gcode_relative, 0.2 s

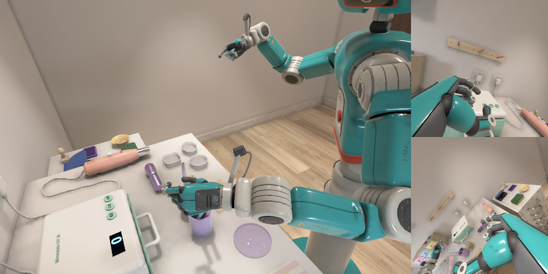R 396 -73 309, -11 99 -1, 91 10 -40, 46, tips 10 -7 79, 10 69 80, 4 29 49, -7 26 44, -14 26 40. L 397 373 183, 85 -47 -23, -52 -82 -25, 13, tips 11 -15 72, 11 -46 72, 4 -29 49, -7 -26 43, -15 -25 39. Camera 235 640 459, 30 -80 -52, -95 -31 -6

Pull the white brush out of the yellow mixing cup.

T1 G91 G1 X0.0 Y0.0 Z0.0 A0.0 B0.0 C0.0 S46.7
T2 G91 G1 X-1.2 Y-13.9 Z-5.8 A-1.1 B7.4 C-2.8 S12.6
